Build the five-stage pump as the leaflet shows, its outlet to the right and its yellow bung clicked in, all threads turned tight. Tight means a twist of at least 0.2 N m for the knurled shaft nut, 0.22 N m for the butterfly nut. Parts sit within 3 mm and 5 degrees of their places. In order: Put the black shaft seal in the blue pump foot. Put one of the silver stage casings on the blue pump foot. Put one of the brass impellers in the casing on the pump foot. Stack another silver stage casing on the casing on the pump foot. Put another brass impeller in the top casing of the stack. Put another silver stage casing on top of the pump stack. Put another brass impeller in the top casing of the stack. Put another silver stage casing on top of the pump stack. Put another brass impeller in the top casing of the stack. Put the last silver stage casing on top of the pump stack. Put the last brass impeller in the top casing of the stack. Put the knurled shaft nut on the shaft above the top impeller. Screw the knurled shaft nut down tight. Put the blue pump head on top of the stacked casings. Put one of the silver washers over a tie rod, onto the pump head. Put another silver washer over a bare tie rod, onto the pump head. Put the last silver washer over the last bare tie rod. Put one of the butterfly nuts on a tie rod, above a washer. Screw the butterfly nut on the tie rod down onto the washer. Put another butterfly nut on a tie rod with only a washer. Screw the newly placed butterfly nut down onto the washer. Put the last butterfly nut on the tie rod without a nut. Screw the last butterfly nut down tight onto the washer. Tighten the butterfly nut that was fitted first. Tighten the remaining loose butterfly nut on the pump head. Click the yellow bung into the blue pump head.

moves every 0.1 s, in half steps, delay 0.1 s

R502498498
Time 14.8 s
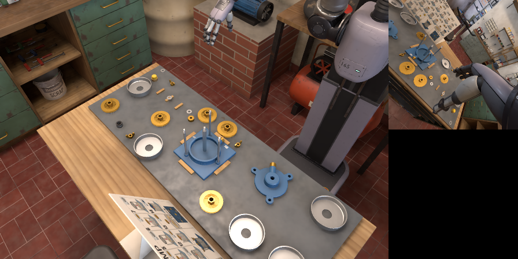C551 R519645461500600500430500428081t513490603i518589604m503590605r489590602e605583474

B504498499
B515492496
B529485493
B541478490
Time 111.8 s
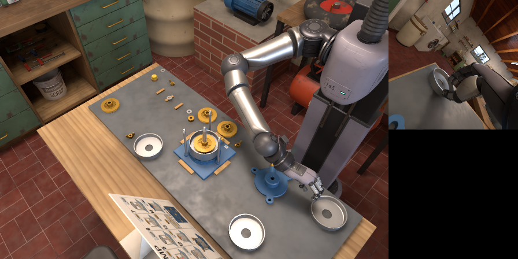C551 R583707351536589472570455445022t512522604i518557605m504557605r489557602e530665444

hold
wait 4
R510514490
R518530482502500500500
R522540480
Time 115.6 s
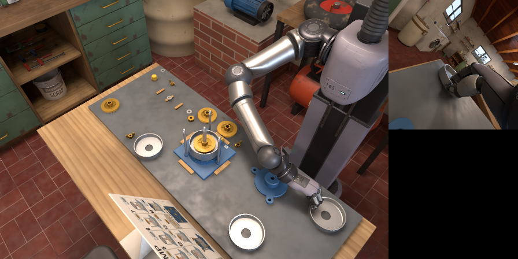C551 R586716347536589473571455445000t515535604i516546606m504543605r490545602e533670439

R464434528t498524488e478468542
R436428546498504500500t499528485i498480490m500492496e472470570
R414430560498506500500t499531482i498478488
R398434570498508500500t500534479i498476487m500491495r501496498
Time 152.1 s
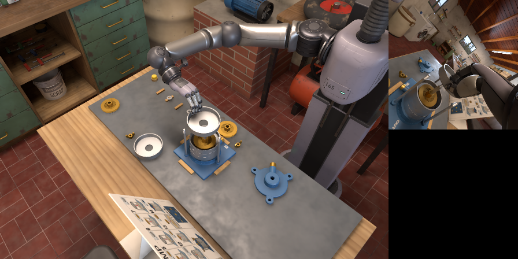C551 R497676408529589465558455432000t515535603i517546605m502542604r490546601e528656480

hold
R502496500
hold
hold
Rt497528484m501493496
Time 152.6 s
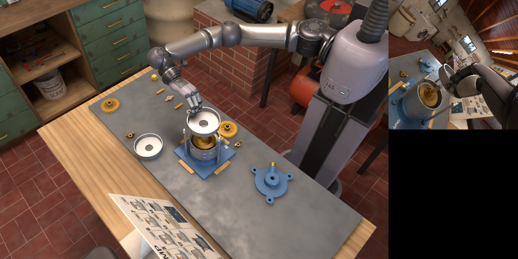C551 R497676408529589466558455432000t514535603i517546605m503543605r490546601e528656480

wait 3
R504496500
Rt496528483m501492495
R504498500
hold
hold
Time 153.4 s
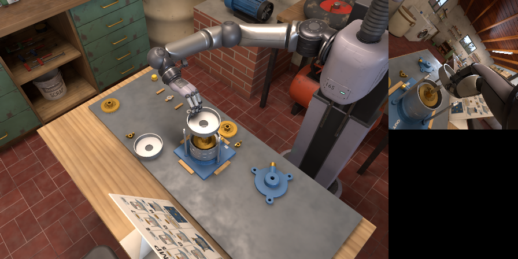C551 R497676408529589465558455432000t514535603i517546605m504543604r490546601e528656480

R504496500
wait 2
R506510502496500502500
R506528504t495528484i498478488
R506552506496500502500
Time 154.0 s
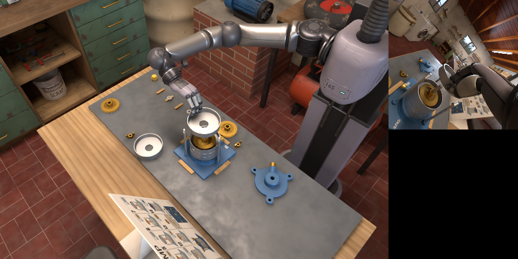C551 R498678408529589465558455432000t514535603i517546605m504543604r490546601e528657481

R504566504
R504566502
R502558500i498480488
R504544500
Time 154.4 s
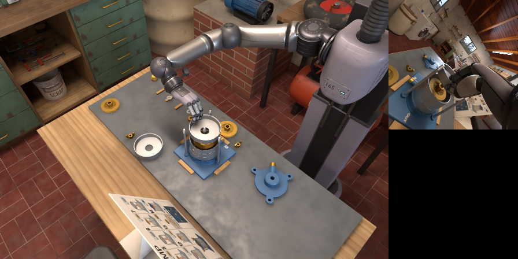C551 R498687409528589464558454433000t514535603i518545605m504543604r490547601e529659482

R504534500
R504522500i498478488
R502512500
R504506498498500500500
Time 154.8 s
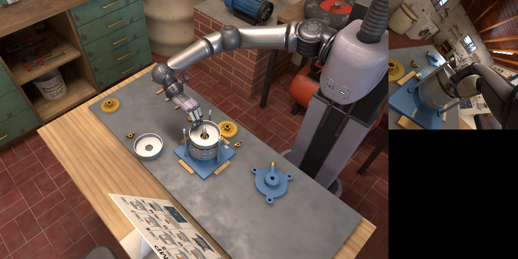C551 R498693409528589464558454433000t514535603i518546605m504543605r490547601e529661481

R506502498496500498500
R506504498494500496500
R504506500490500494500
R502504502
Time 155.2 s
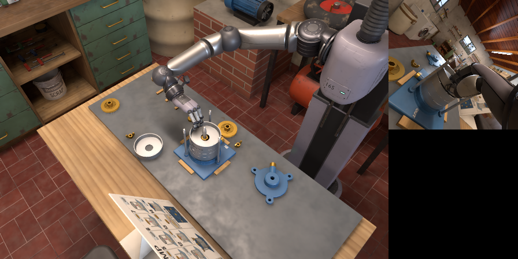C551 R498695408529588463558453433000t514535603i518546605m504543605r490547601e529662481

R500502502
hold
hold
hold
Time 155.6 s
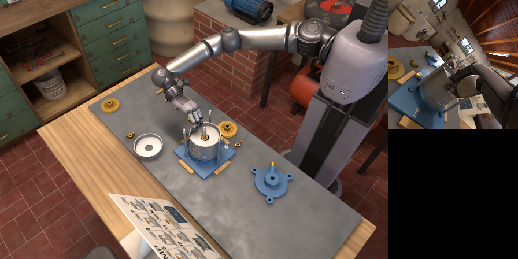C551 R498695409530587460557450435000t514535603i518546605m504543605r490547601e529663481

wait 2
R504498500500500500500t496521489i498484492m500493496r500496498
Rt498508497i500494498m500498499r500499499
Rt500499500i499501500m500501500r500501500
Rt499498500i499502500m500502500r500502500
Rt499497500i499503500m500503500r500503500
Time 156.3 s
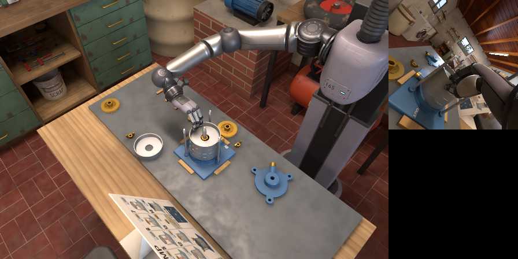C551 R498695409530587460557450435000t515534603i519547605m503544605r490548601e529663481

Rt499496500i500503500m500504500r500504500
Rt499493500i500506499m500508500r500505500
Rt499493501i500504500r500503501
Rt499496501
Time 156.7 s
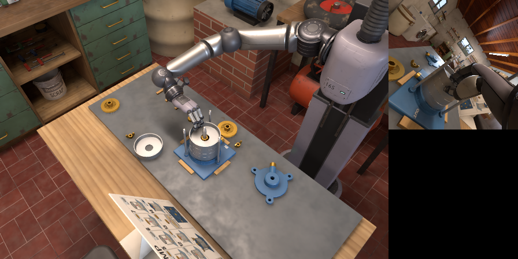C551 R498695409531587460557450435008t514529604i518551605m503549605r490552601e529663481

hold
hold
Rr500501500
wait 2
R502480498
R502460498
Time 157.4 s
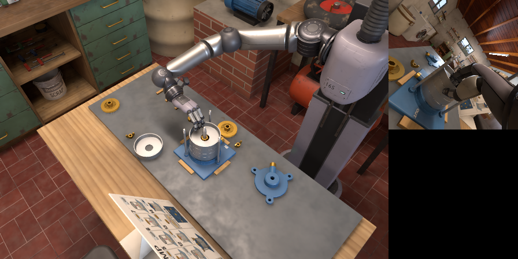C551 R498695409531587460557450435016t513525605i518554605m503553605r490554602e529663481

R502446500e500492504
R502446500e500490504
R502460500
R502476500
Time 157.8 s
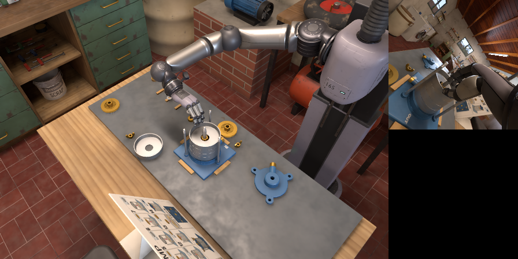C551 R498688409530587460557450435016t513525605i518554605m503553605r490554602e529661481

hold
hold
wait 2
Rt499496501i499505501m500497498r500499499
Rt499486502i498517502m501488488r500490494
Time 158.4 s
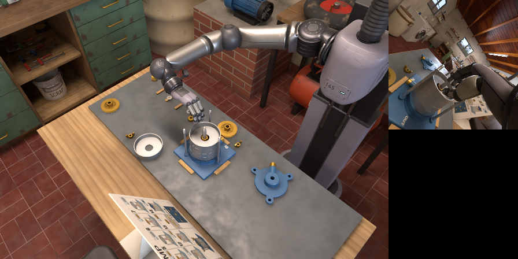C551 R498686409531587460557450435016t513525605i518554605m503553605r490554602e529661481

Rt499474501i496528500m502483474r501479477
Rt501470498i496528497m502489467r502481465
Rt501477496i497519496m501495471r501491465
Rt501487497m500500485r501500478
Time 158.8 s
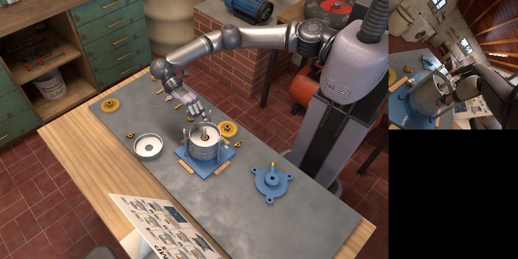C551 R498686409531587460557450435050t512498605i514583605m505537574r491533573e529661481

Rm500499493r500500491
Rm500500497r500500495
hold
hold
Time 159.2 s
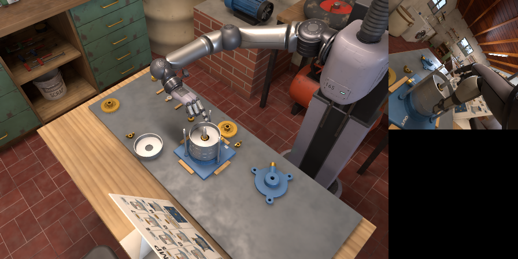C551 R498686409531587460557450435061t513489603i513589604m505537563r491533557e529661481

hold
R508484504506510500500t500504502i500492502
R516470508512522500500t500512502i500482502
R530462520518534500500t500511501
R544466530522540498500t500510500i500488500
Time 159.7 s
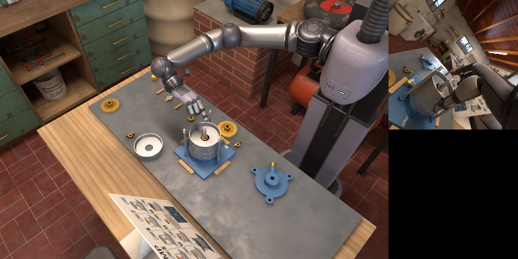C551 R498685409529587461554452431053t513493604i513581605m505537562r491534556e530660484

R554474538522542496500i500490500
R562482542522542494500t500505499i500490500
R566492544522542492500t499504499i499495500
R566498544522542492500t499509500i499496500
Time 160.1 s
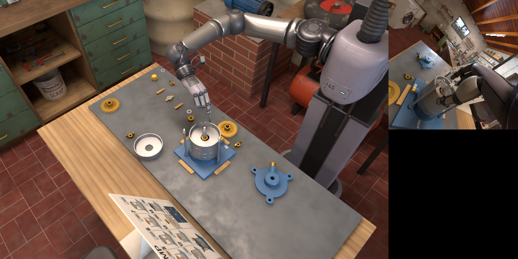C551 R506680415522592467534461414033t513504605i513564606m505537562r491534556e539654503

R562508542522542490500t500510500
R556516538520542488500t500509500
R548528532520542486500t501502499i501495499
R540536526520542486500t501513497i502484496m500500498r500500498
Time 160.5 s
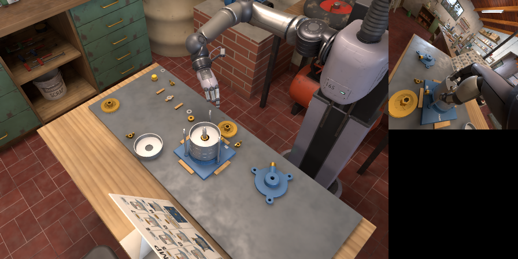C551 R515681422520594473514470406023t513514605i512562606m505537562r491534556e546650512

R532544522518542486500t500503499i500497499m500500501r500500499
R526552518518542484500i499505501m500500501
R522558514516542482500t499497501r500500501e526480518
R516564510516542482500
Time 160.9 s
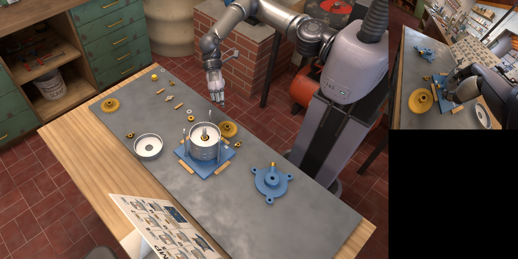C551 R520688426522595478489480403014t513519604i513556605m505537562r491534555e553648519

R512570508514542480500
R510574504512542480500
R506572504510540482500
R504564502508534484500
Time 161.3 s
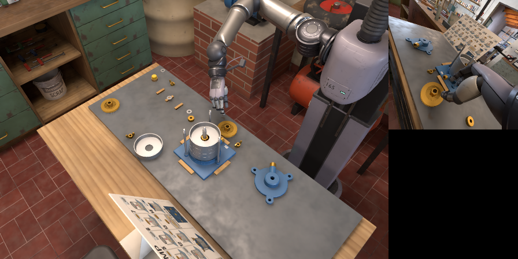C551 R523699428527594480465490407018t512518604i512561606m505537562r491534555e555646520

R502544500506524488500
hold
hold
hold
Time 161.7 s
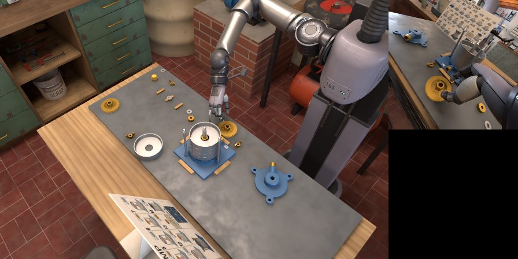C551 R523707428531593479451496413018t512518604i512561606m505537562r491534556e554646520

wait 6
R500500498
R498502498
hold
hold
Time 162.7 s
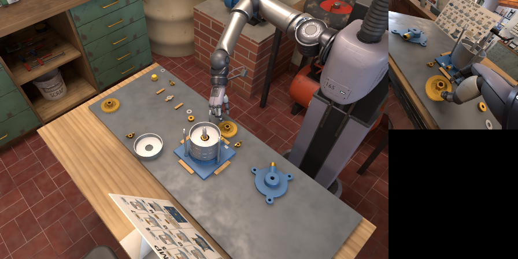C551 R523708428531593479450497413018t512518604i512561606m505537562r491534556e554646519

hold
hold
R506512486
R510526476
R514536470500498500500
